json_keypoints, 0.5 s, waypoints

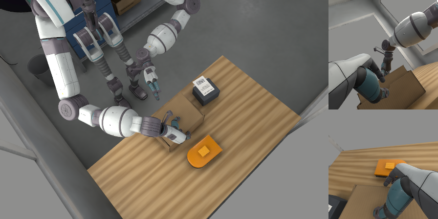R 793 -65 121, -26 65 -72, 92 -6 -39, 49, tips 23 10 153, 21 105 155, 9 54 93. L 566 -46 128, 75 -27 -61, -57 20 -79, 9, tips 22 -37 153, 24 -79 154, 9 -54 92. Base. Camera 1055 -359 1287, -32 23 -92, 68 73 -5
{"right": {"points": [823.4, -142.3, 206.9, 760.8, -62.6, 134.0, 824.2, -67.0, 107.3], "thumb": [23.4, 10.3, 153.3], "index": [21.5, 105.0, 155.0], "middle": [8.7, 54.3, 93.2]}, "left": {"points": [476.0, -14.0, 200.5, 557.5, -43.4, 116.2, 574.0, -49.2, 139.1], "thumb": [21.6, -37.4, 153.1], "index": [23.6, -79.3, 154.4], "middle": [8.8, -53.9, 91.5]}, "base": [0.0, 0.0, 0.000]}

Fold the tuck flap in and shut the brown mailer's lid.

{"right": {"points": [797.4, -141.2, 202.1, 756.1, -61.9, 115.0, 824.4, -66.4, 105.8], "thumb": [18.2, 11.1, 153.4], "index": [21.4, 105.2, 154.9], "middle": [8.7, 54.9, 92.5]}, "left": {"points": [473.4, 85.4, 184.5, 555.1, 55.4, 100.3, 573.3, 48.8, 126.6], "thumb": [21.5, -34.4, 153.7], "index": [23.3, -81.4, 154.8], "middle": [8.8, -53.9, 92.2]}, "base": [0.1, -0.2, 0.000]}
